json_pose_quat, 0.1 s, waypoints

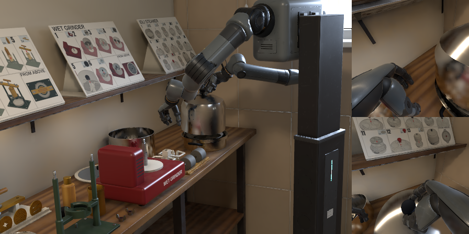R 492 49 1072, 17 61 -77, 94 -34 -6, 8, tips 17 28 122, 25 61 124, 6 45 63, -14 43 56. L 505 245 960, -1 -33 -94, -100 -4 3, 46, tips 17 -15 124, 26 -77 124, 6 -78 125, -13 -40 66. Base. Camera -1095 1672 1473, 72 -65 -22, -68 -74 -4
{"right": {"position": [0.492, 0.049, 1.072], "rotation": [0.216, -0.774, -0.534, -0.261], "gripper": 0.008, "thumb": [0.017, 0.028, 0.122], "index": [0.025, 0.061, 0.124], "middle": [0.006, 0.045, 0.063], "ring": [-0.014, 0.043, 0.056]}, "left": {"position": [0.505, 0.245, 0.960], "rotation": [0.125, 0.714, -0.680, 0.110], "gripper": 0.046, "thumb": [0.017, -0.015, 0.124], "index": [0.026, -0.077, 0.124], "middle": [0.006, -0.078, 0.125], "ring": [-0.013, -0.040, 0.066]}, "base": [0.000, 0.000, 0.000]}

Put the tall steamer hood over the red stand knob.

{"right": {"position": [0.492, 0.048, 1.066], "rotation": [0.215, -0.774, -0.535, -0.263], "gripper": 0.000, "thumb": [0.020, 0.042, 0.119], "index": [0.024, 0.048, 0.119], "ring": [-0.013, 0.042, 0.057]}, "left": {"rotation": [0.121, 0.712, -0.683, 0.111], "index": [0.026, -0.078, 0.124]}, "base": [0.000, 0.000, 0.001]}
